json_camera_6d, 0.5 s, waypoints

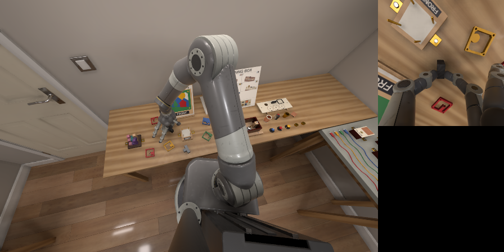R -139 12 903, -3 52 85, -63 65 -42, 13, tips 0 -20 175, 30 117 164, 0 17 177, -30 120 161. Base. Camera 841, 0 -48 -87
{"arm": {"position": [-0.139, 0.012, 0.903], "rotation": [0.776, 0.552, -0.306, -0.630, 0.652, -0.421], "gripper": 0.013, "thumb": [0.000, -0.020, 0.175], "index": [0.030, 0.117, 0.164], "middle": [0.000, 0.017, 0.177], "ring": [-0.030, 0.120, 0.161]}, "base": [0.000, 0.000, 0.000]}

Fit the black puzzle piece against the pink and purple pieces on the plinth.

{"arm": {"position": [-0.142, -0.006, 0.870], "rotation": [0.726, 0.602, -0.333, -0.687, 0.609, -0.396], "gripper": 0.000, "thumb": [0.000, -0.010, 0.171], "index": [0.030, 0.109, 0.169], "middle": [0.000, 0.000, 0.171], "ring": [-0.030, 0.105, 0.171]}, "base": [0.000, 0.000, 0.000]}
